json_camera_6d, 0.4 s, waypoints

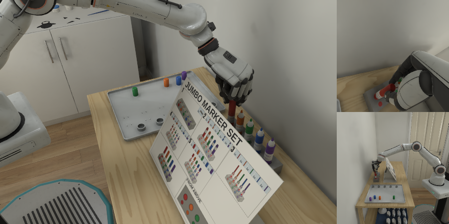R 215 -39 911, 8 78 62, 87 25 -43, 7, tips 22 46 176, 23 86 178, 9 64 89, -14 61 79, -31 59 72. Base. Camera 715, -6 -77 -64
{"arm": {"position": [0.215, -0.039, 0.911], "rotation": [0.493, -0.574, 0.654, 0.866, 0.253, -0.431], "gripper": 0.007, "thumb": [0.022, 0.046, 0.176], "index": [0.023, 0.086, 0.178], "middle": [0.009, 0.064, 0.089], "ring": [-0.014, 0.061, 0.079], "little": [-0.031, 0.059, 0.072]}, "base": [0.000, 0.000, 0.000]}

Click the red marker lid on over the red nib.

{"arm": {"position": [0.215, -0.038, 0.911], "rotation": [0.493, -0.574, 0.654, 0.866, 0.253, -0.432], "gripper": 0.011, "thumb": [0.022, 0.044, 0.176], "index": [0.022, 0.089, 0.178], "middle": [0.009, 0.064, 0.088], "ring": [-0.015, 0.061, 0.080], "little": [-0.030, 0.059, 0.072]}, "base": [0.000, 0.000, 0.000]}
